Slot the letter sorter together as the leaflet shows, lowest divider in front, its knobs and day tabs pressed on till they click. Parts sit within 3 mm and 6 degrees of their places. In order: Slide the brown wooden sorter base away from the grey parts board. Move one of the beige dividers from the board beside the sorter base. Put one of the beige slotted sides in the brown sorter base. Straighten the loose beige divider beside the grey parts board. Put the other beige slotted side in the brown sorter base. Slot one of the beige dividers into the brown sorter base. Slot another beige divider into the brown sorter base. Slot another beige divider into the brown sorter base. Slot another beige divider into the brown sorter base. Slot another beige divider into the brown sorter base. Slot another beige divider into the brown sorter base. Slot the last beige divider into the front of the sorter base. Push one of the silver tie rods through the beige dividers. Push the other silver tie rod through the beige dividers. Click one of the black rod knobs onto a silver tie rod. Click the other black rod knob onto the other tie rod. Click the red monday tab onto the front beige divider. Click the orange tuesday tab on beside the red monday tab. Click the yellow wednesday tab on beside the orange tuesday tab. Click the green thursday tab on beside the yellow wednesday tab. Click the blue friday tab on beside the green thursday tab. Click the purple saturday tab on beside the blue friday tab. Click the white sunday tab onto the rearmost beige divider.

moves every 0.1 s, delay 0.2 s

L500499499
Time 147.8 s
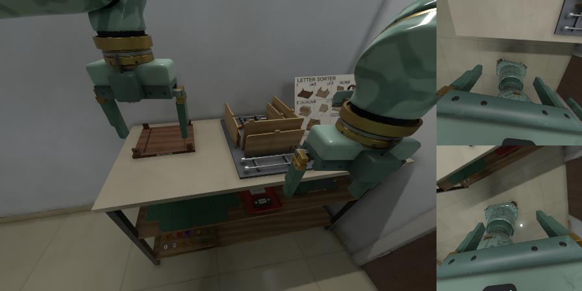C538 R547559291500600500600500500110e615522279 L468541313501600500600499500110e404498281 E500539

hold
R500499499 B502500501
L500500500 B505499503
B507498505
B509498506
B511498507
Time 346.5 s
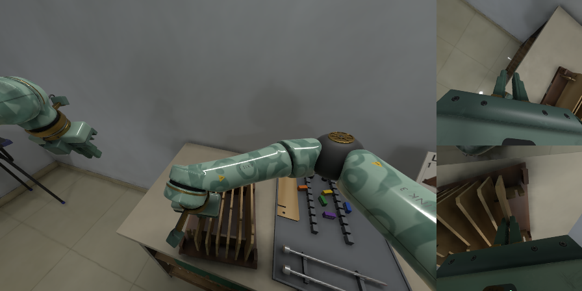C538 R488612307504598521401500516005e557549305 L405577336500594534600498506014e368531256 E500539

R500505499
R500505499
R500505500
R500505500
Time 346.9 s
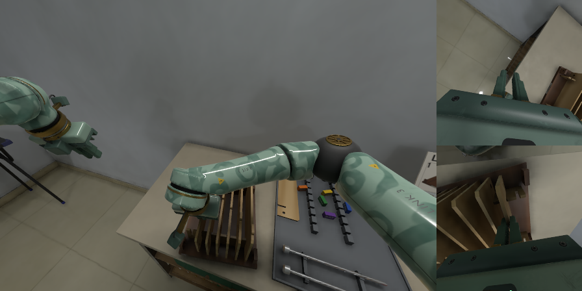C538 R488614307504598521401500516005e557550305 L405577336500594534600498506014e368531256 E500539

R500505499
R500504499
R501503500
hold
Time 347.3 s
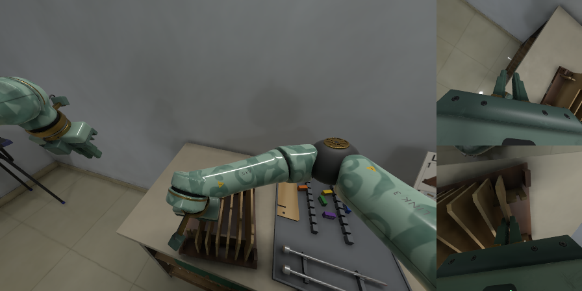C538 R488616307504598521401500516005e557552305 L405577336500594534600498505014e368531256 E500539

hold
R500499500500500500500
hold
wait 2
R500500499500500500510
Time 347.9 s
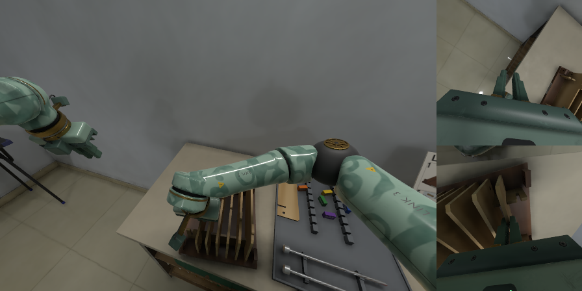C538 R488617307503598521401500516005e557552304 L405577336500594534600498505014e368531256 E500539

R500500499500500500509
hold
hold
hold
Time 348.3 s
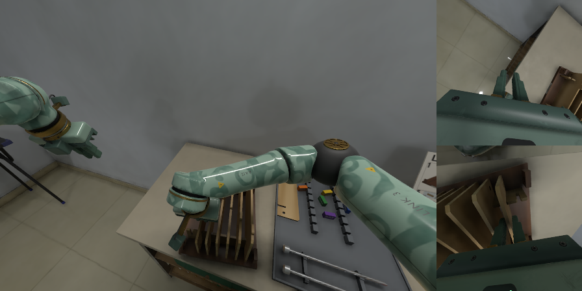C538 R488617307503598521401500516014e557552305 L405577336500594534600498505014e368531256 E500539

R501495500
R501489500501500500500
R501475500
R502462500500501500500
R514456507499506500500
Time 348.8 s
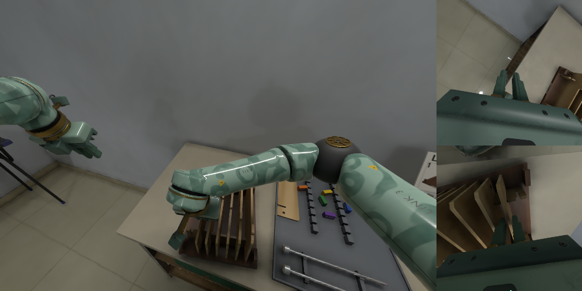C538 R488614307503598521401500516014e557551305 L405577336500594534600498505014e368531256 E500539

R529458515498513501500
R543467523497519501500
R550478526496523501500
R552487528496525501500
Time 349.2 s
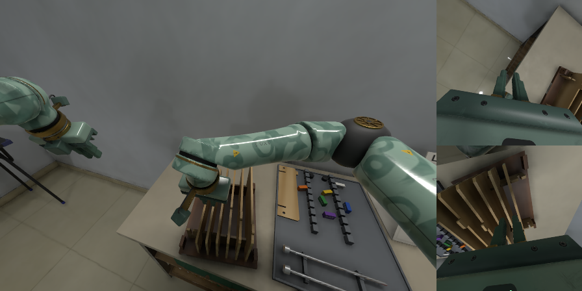C538 R496597311505598519404499528014e564541306 L405577336500594534600498505014e368531256 E500539

R553490529496525502500
R554493530497525502500
R555495530497526502515
R554498530497526503500
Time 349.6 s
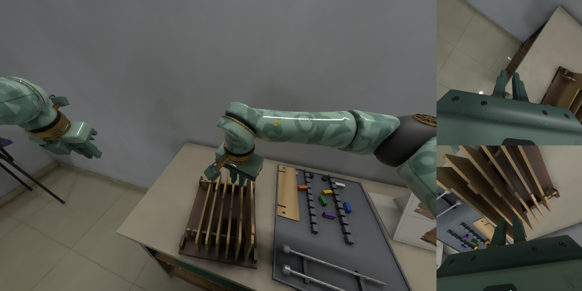C538 R518591323507599511420499559014e582538303 L405577336500594534600498505014e368531256 E500539

R554500530497525503500
R553503530498524503500
R553506530498525503500
R552510529499525503500
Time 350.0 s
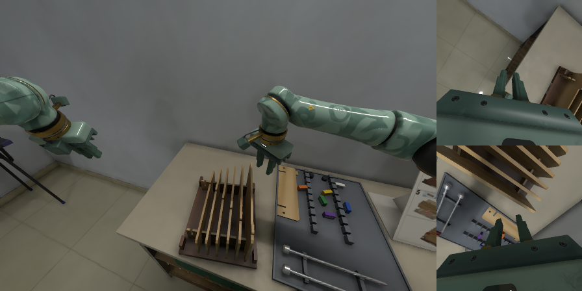C538 R541591336506600504446500584029e597539297 L405577336500594534600498505014e368531256 E500539

R551512530499525503500
R551515530499524504500
R550517530500524504500
R550519530501524503500
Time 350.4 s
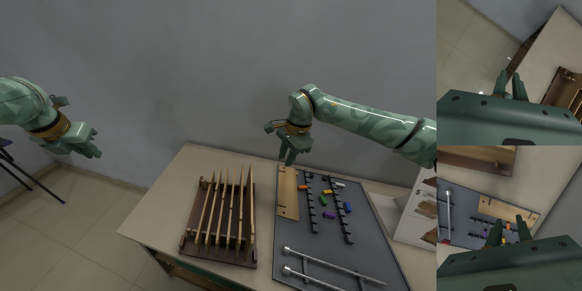C538 R562595348501600500480501598029e605542292 L405577336500594534600498505014e368531256 E500539

R548521530501523503500
R545528528501521503500
R541536526501520503500
R530541520502515502500
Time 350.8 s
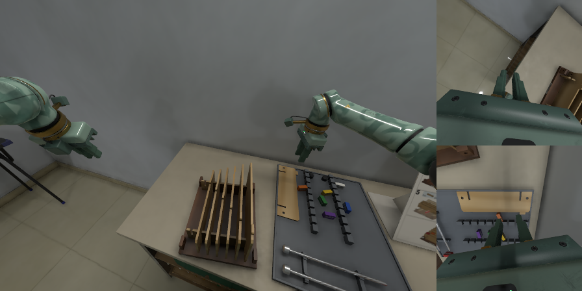C538 R583604360496600499514501599029e606547291 L405577336500594534600498506014e368531256 E500539

R518543513502509501500
R507535506501504500500
R501523503
R498512501
